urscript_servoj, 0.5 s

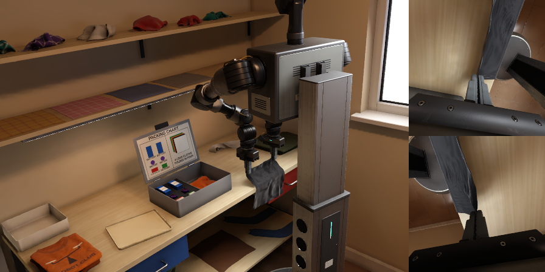R joints 69 20 -123 98 -52 -25 62, 385 -171 847, 0 0 -100, 97 23 -1, 2. L joints 67 -2 -126 94 -56 -24 108, 336 38 847, -1 0 -100, -97 -23 1, 2. Torso joints 933. Base. Camera -1105 1080 1746, 81 -45 -36, -51 -86 -7
servoj([1.1981, 0.3418, -2.1527, 1.7068, -0.9073, -0.4339, 1.0906]) # right
rq_move(251) # right
servoj([1.1755, -0.0276, -2.1943, 1.6328, -0.9817, -0.4220, 1.8851]) # left
rq_move(251) # left
set_torso([0.933])
set_base([0.000, 0.000, 0.0000])

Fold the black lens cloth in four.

servoj([1.2093, 0.2180, -2.1062, 1.3085, -0.8953, -0.1949, 0.8907]) # right
rq_move(245) # right
servoj([1.2003, 0.0296, -2.1534, 1.3525, -0.9216, -0.2388, 1.5831]) # left
rq_move(255) # left
set_base([0.000, 0.000, -0.0001])
